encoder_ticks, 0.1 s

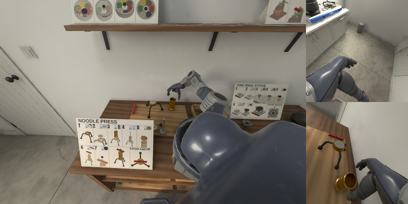R joints 77 80 -79 27 109 -69 -65, 442 -693 160, 0 0 -100, 99 12 0, 82, tips 15 -2 124, 24 95 125, 6 95 125, -10 41 66, -22 39 59. L joints 99 86 -41 109 82 -106 107, 366 458 433, 61 -37 -70, -10 -91 40, 96, tips 15 12 123, 21 -106 124, 4 -106 125, -13 -107 122, -28 -104 102. Torso joints 594. Base. Head -47 40. Camera 90 -63 685, 52 -56 -65, -73 -69 0
2928,2963,1152,2356,3289,1268,1305,82,15,-2,124,24,95,125,6,95,125,-10,41,66,-22,39,59,3173,3024,1585,3292,2978,841,3265,96,15,12,123,21,-106,124,4,-106,125,-13,-107,122,-28,-104,102,594,0,0,2048,1517,2504

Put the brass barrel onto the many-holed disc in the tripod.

2927,2960,1153,2355,3288,1270,1304,80,15,1,124,24,93,125,6,92,125,-10,41,66,-21,39,59,3173,3024,1585,3292,2978,841,3265,96,15,12,123,21,-106,124,4,-106,125,-13,-107,122,-28,-104,102,594,0,0,2048,1518,2504
